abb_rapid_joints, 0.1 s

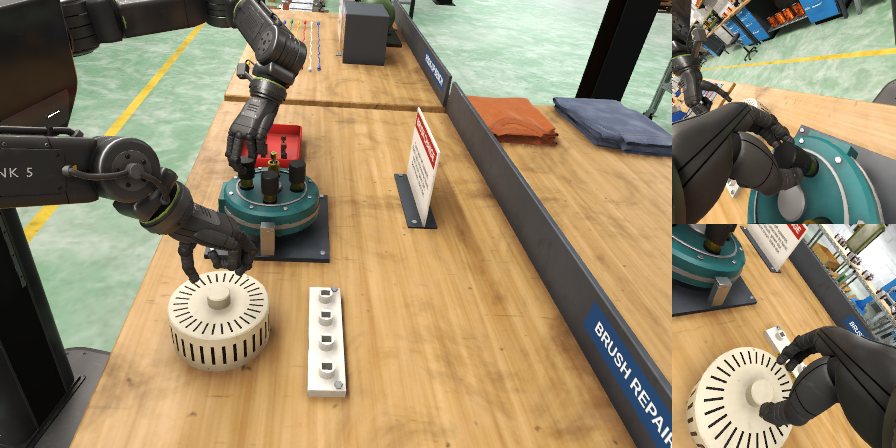R joints 116 56 -124 117 79 -40 31, 507 -173 998, 0 0 -100, 82 58 0, 46, tips 12 10 104, 20 68 105, 6 69 105, -9 33 56, -18 32 50. L joints 101 47 -102 103 127 -62 -59, 453 103 1015, 0 1 -100, 27 96 1, 23, tips 12 -22 104, 21 -58 105, 5 -58 104, -8 -36 47, -18 -35 43. Torso joints 726. Base. Camera 732 -655 1435, -12 82 -56, 98 19 7
T_ROB_R: MoveAbsJ [116.4,56.3,-124.1,116.8,79.3,-39.5,30.6], vmax, fine, tool0;
T_ROB_R: g_MoveTo 45.5;
T_ROB_R: Set_thumb [12.3,10.4,104.3];
T_ROB_R: Set_index [20.3,68.1,105.3];
T_ROB_R: Set_middle [5.7,68.9,104.7];
T_ROB_R: Set_ring [-8.5,33.4,55.6];
T_ROB_R: Set_little [-18.2,32.4,49.5];
T_ROB_L: MoveAbsJ [100.5,46.8,-102.4,103.4,126.6,-62.1,-59.3], vmax, fine, tool0;
T_ROB_L: g_MoveTo 23.5;
T_ROB_L: Set_thumb [12.5,-22.0,104.0];
T_ROB_L: Set_index [20.6,-57.9,104.9];
T_ROB_L: Set_middle [5.5,-58.2,104.4];
T_ROB_L: Set_ring [-8.4,-35.9,46.9];
T_ROB_L: Set_little [-18.1,-35.0,42.6];
Set_torso [726.4];
Set_base [0.0,0.0,0.0];

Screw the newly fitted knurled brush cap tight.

T_ROB_R: MoveAbsJ [116.4,56.4,-124.1,117.0,79.2,-39.6,30.7], vmax, fine, tool0;
T_ROB_R: Set_thumb [12.3,10.3,104.3];
T_ROB_R: Set_index [20.3,68.3,105.3];
T_ROB_R: Set_middle [5.7,69.0,104.7];
T_ROB_R: Set_ring [-8.6,33.3,55.6];
T_ROB_R: Set_little [-18.0,32.4,49.3];
T_ROB_L: MoveAbsJ [100.9,48.1,-102.8,105.4,124.9,-59.2,-54.3], vmax, fine, tool0;
T_ROB_L: g_MoveTo 25.1;
T_ROB_L: Set_thumb [12.5,-20.9,104.0];
T_ROB_L: Set_index [19.6,-59.5,104.9];
T_ROB_L: Set_middle [5.5,-59.7,104.4];
T_ROB_L: Set_ring [-8.8,-35.4,47.3];
T_ROB_L: Set_little [-18.1,-35.0,43.6];
Set_base [0.0,0.1,0.0];
